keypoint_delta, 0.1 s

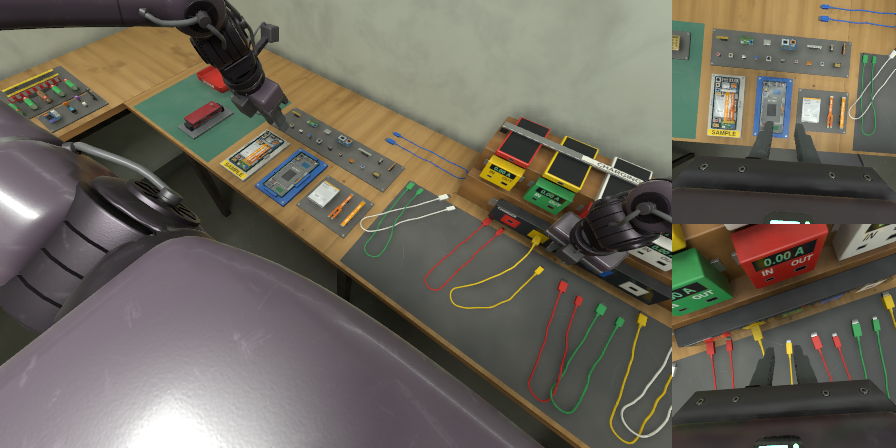R 487 560 267, 28 94 22, 61 1 -80, 25. L -130 413 512, 21 94 27, 78 0 -63, 29. Base. Camera 1474, 0 85 52, 100 0 0

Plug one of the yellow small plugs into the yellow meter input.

R501512496504500497500500494 L500501501500500500500500500 B500500500
